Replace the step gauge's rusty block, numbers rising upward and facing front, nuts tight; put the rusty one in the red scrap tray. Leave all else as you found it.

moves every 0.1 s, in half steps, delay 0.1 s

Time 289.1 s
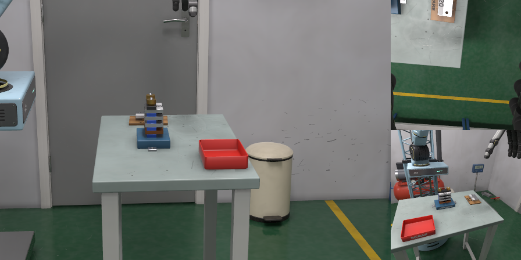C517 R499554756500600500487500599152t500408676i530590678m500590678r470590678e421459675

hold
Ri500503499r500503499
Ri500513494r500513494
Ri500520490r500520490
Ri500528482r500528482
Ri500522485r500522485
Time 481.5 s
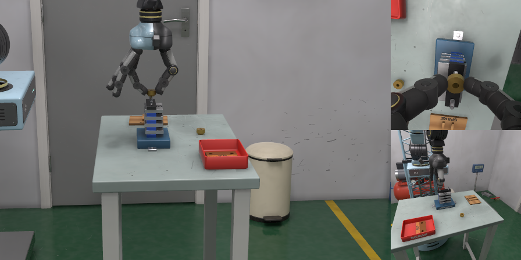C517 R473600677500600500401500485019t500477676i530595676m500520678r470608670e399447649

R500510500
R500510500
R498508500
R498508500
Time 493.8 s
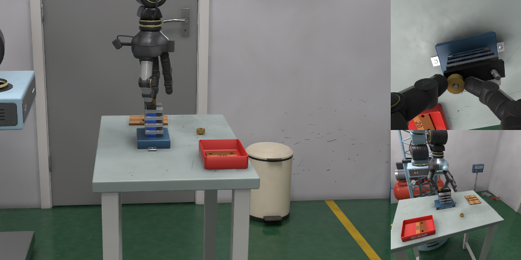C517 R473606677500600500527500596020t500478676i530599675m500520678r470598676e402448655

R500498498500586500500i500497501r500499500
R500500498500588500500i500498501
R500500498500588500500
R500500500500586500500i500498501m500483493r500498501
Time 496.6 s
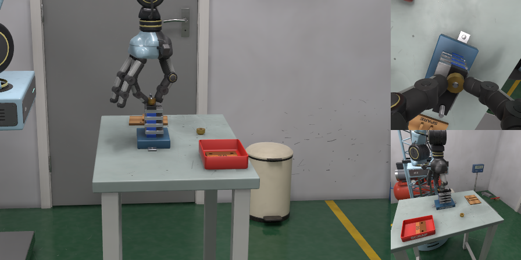C517 R473606677500600500409500459019t500477676i530595677m500519677r470594677e397450672

R498500500500478500500t500499500m500501500
R498500500500462500500
R500498500500438500500t500499500m500501500
R500498500500418500500m500501500
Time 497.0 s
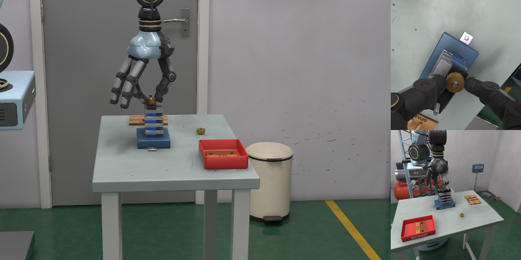C517 R473606677500600500419500442022t500475676i530595677m500521678r470594677e397449671

R500498500500408500500t500499500m500502500
R500498500500408500500t500495499i500507496m500505499r500507496
R500498500500408500500t500494499i500517491m500506500r500517491
R500498500500410500500t500496499i500517490m500504500r500519489
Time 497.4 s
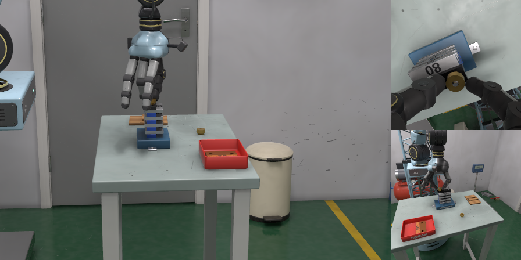C517 R473606677500600500472500404028t500473676i530598675m500524677r470597675e398449667

R500500500500410500500t500498500i500516490r500518488
R500500500500410500500i500512491r500513490
R500500500500410500500i500512490r500511491
R500500500500412500500i500509493r500508494
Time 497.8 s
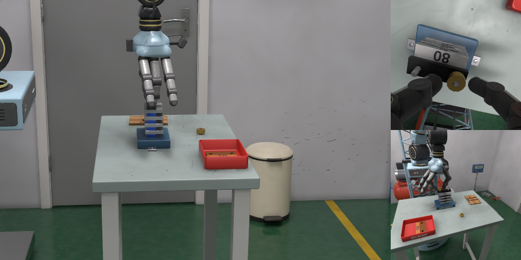C517 R473605677500600500537500407034t500470676i530617663m500527678r470618662e399449664

R500500500500414500500
R500500500500414500500i500503498
R500500500500414500500
R500500500500414500500
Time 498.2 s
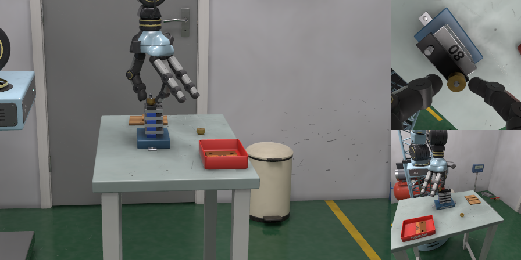C517 R473605677500600500585500448034t500470676i530625657m500527678r470625657e399448661

R500500500500412500500
R498498498500412500500
R498498498500414500500i500501499
R500500500500414500500
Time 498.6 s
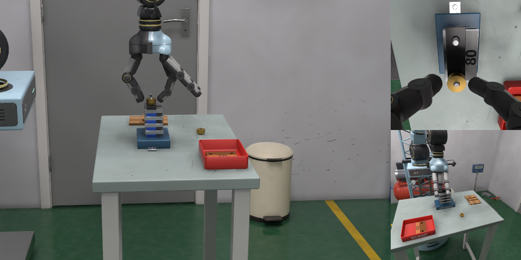C517 R473605677500600500600500509034t500470676i530624658m500527678r470625657e400448659

R500500500500414500500
R500500500500414500500
R500500500500414500500i500502498
R500500500500412500500
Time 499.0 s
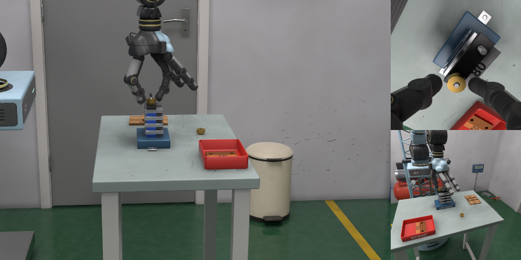C517 R473605677500600500575500567034t500470676i530623658m500527678r470625657e400448657

R500500500500412500500
R500500498500414500500
R500500498500414500500
R500500500500414500500e502500498
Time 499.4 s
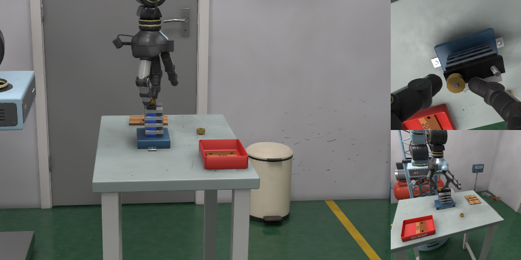C517 R473605677500600501520499598034t500470676i530623659m500527678r470625657e401448655

R500500500500414500500
R500500500498412500500
R500500498498412500500
R500498500500414500500
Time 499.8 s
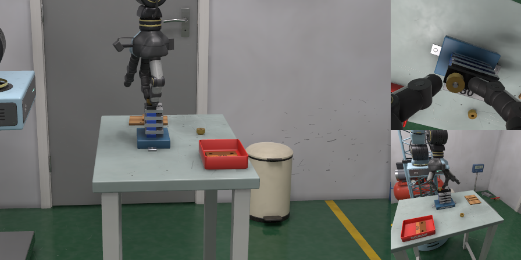C517 R473606677500600500457500590034t500470676i530623659m500527678r470625657e402448654

R500500500500414500500
R500500498500412500500
R500500500500410500500
R500500500500410500500
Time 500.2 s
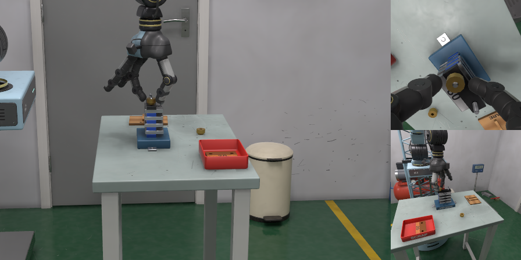C517 R473605677500600500411500546034t500470676i530623659m500527678r470625657e402448651

R500502500500410500500
R500502500500420500500
R500502500500454500500
hold
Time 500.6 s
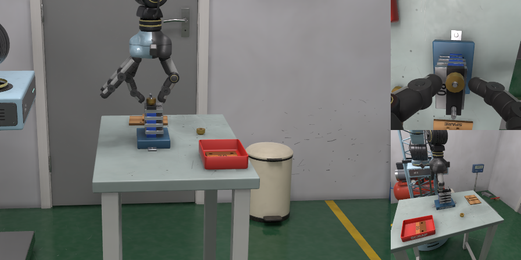C517 R473606677500600500401500488034t500470676i530623659m500527678r470625657e403448649

hold
Ri500502498
Rt500504500m500497500
R500500500500502500500t500507500m500493500
R500500500500504500500t500510500m500490500
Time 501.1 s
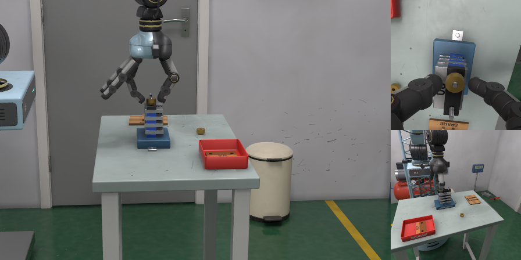C517 R473606677500600500401500486031t500471676i530622659m500526678r470625657e404448649

R500500500500508500500t500501500m500498500
R500500500500512500500t500504499i500500499m500494498r500498502
R500500500500518500500t500507497i500496503m500488495r500494505
R500500500500530500500t500510496i500493506m500486494r500492507
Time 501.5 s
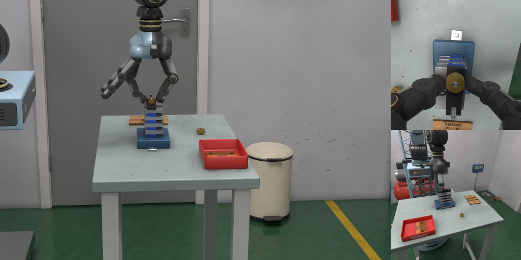C517 R473606677500600500400500493023t500475676i530620661m500521678r470624658e404448649

R500498500500556500500t500511497i500493505m500485495r500492507
R500498500500578500500t500510497i500495504r500492506
R500498500500588500500i500496503r500492506
R498498500500590500500i500494504r500493505
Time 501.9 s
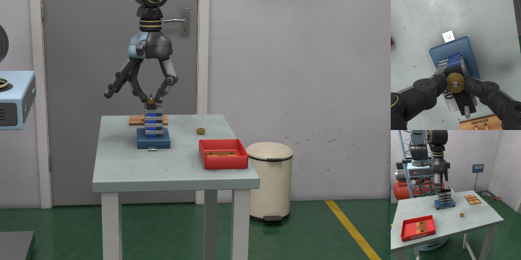C517 R473606677500600500407500537021t500476675i530611668m500520677r470614666e403448650

R498500500500592500500i500496502r500493505
R498500500500592500500
R498498500500590500500i500498501r500497502
R498498500500590500500i500494503r500500499
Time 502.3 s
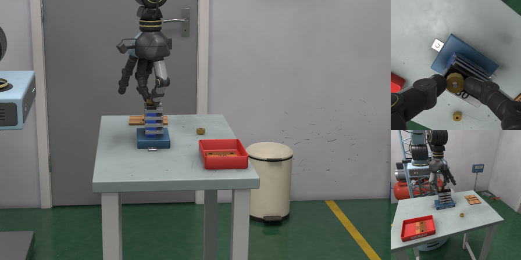C517 R473606677500600500450500587021t500476675i530606671m500520677r470607671e403448652

R498500500500588500500
R500500500502588500500r500500499
R502500498502588500500t500509497i500495502m500485494r500494503
R500500498500586500500i500495502r500492505
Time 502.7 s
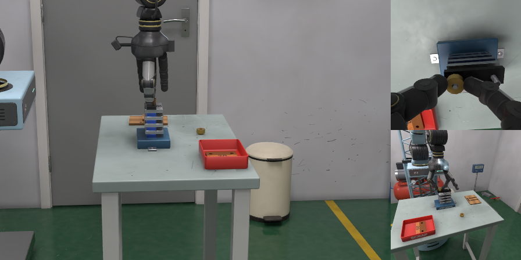C517 R473606677500600501513499599019t500477675i530601674m500520677r470606670e402448654

R500500500500586500500i500495502r500492504
R500500500500586500500
R500500498500588500500
R500500498500588500500i500498501r500497501
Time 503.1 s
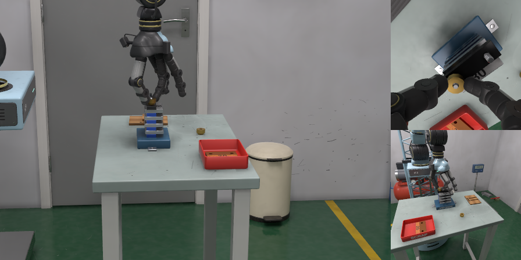C517 R473606677500600500569500572019t500478675i530596676m500520677r470597675e401448656

R498500500500586500500
R498500500500586500500e494500517
R498500498500588500500
R498500500500588500500
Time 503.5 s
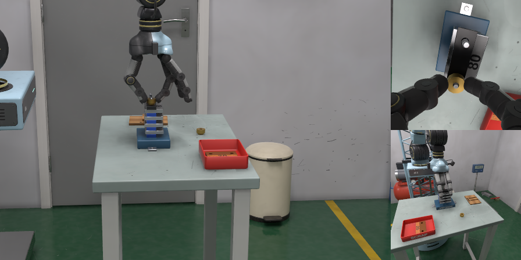C517 R473606677500600500599500517019t500478675i530594676m500520677r470595676e401448659

R498500498500586500500
R498500498500586500500
R498500500500588500500
R498500500500590500500
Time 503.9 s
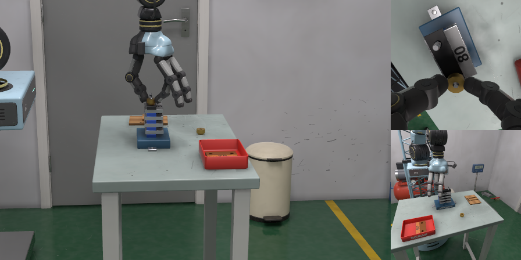C517 R474606677501600500589499455019t500478675i530594676m500520677r470595676e400448661

R498500500500590500500
R498500500500590500500
R498500500500590500500
R498500500500590500500
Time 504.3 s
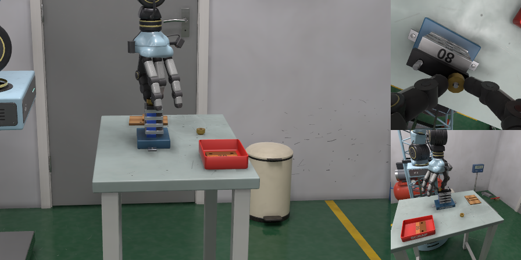C517 R474606677501600500542499409019t500478675i530594676m500520677r470595676e399449664

R498500500500590500500
R498500500500590500500
R498500500500590500500
R498500500500590500500
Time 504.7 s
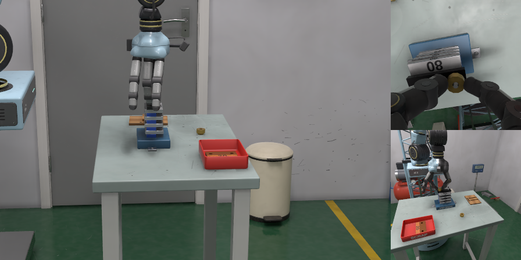C517 R474606677500600499478500403019t500478675i530594676m500520677r470595676e399449667

R498500500500590500500e495504523
R498500500500592500500
R498500502500594500500
R498500500500574500500
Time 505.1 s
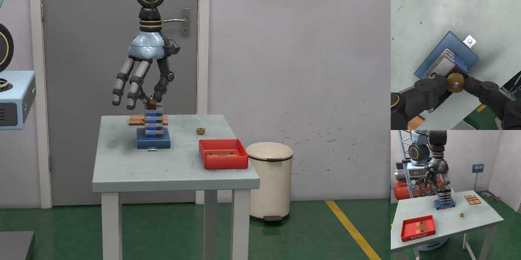C517 R474606677500600499422500438019t500478675i530594676m500520677r470595676e398450671

R498500500500536500500
hold
hold
R500500500500496500500t500507498m500489496
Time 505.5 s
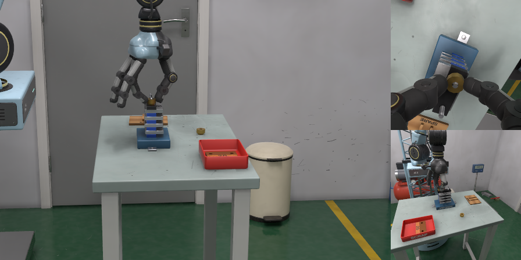C517 R473606677500600499409500459019t500477675i530594676m500519677r470595676e397450674

R500500500500492500500t500502499m500496499
R500500500500480500500t500499500m500501500
R500500500500462500500
R500500500500438500500t500499500m500501500
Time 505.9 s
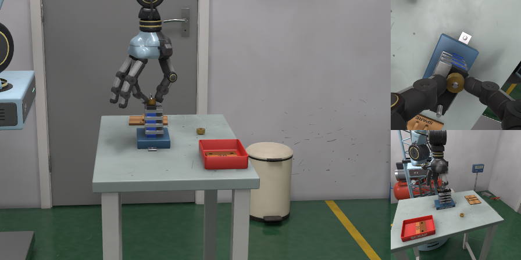C517 R473606677500600499413500450021t500476675i530594676m500521677r470595676e397450673

R500498500500418500500t500499500
R500498500500408500500t500497500m500502500
R500498500500408500500t500496500m500504500
R500498500500410500500
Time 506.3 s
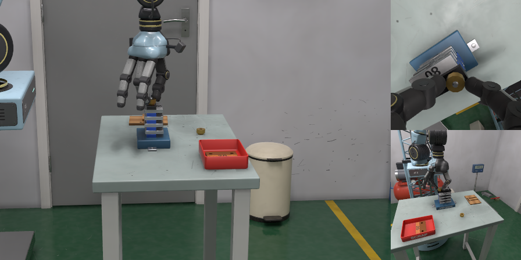C517 R473606677500600500456500410025t500474676i530594676m500522678r470595676e398449669

R500498500500410500500i500515492r500514493
R498500500500410500500i500520489m500502500r500520489
R500500500500410500500i500523486r500522486
R500500500500410500500i500517488r500516489
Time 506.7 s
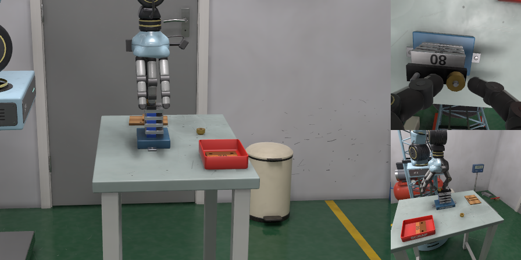C517 R473606677501600500521500402032t500471676i530609669m500526678r470609669e398449666

R500498500500410500500i500511491m500501500r500511491
R500500500500410500500t500499500i500507494r500507494
R500500500500412500500
R500500500500412500500
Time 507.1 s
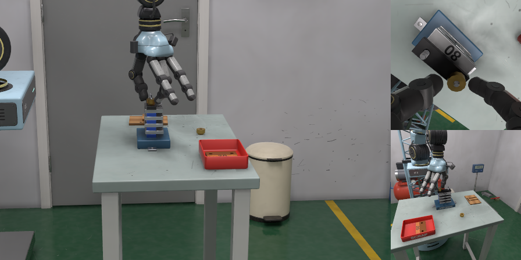C517 R473606677501600500577500436033t500471676i530623658m500527678r470620661e399448663

R498498500500412500500i500501499r500503497
R498500500500414500500i500501499
R500500500500414500500r500503497
R500500498500414500500r500503497
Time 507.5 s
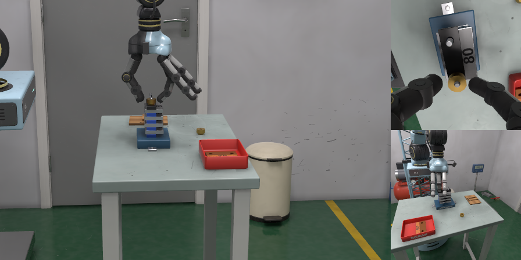C517 R473606677501600500600500495034t500470676i530624657m500527678r470619662e400448660

R500498498500414500500r500503497
R500500500500412500500r500503497
R500500500500412500500
R500500500498414500500
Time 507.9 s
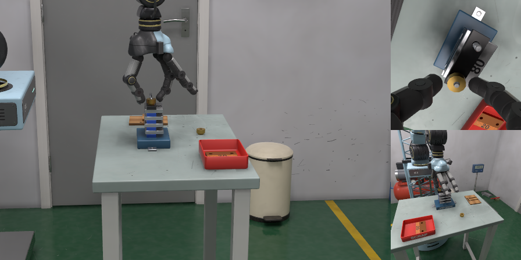C517 R473606677500600501583499556034t500470676i530624657m500527678r470616664e400448658

R500498500500414500500
R500500500500414500500
R500500498500414500500r500506495
R500500498500412500500
